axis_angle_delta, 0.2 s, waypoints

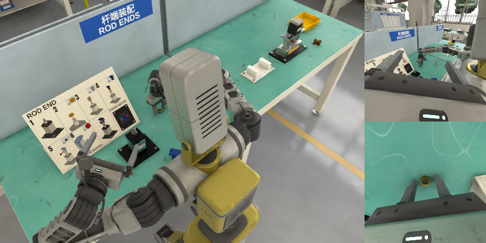R 543 -192 13, 0 0 -100, -6 100 0, 46. L 185 203 457, 60 -80 -7, -79 -58 -20, 110. Base. Camera -299 364 1100, 50 -41 -76, -66 -75 -2

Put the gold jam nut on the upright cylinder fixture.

right position: 0.0 0.0 0.0; gripper: 1.8
base: 0.0 0.0 0.0
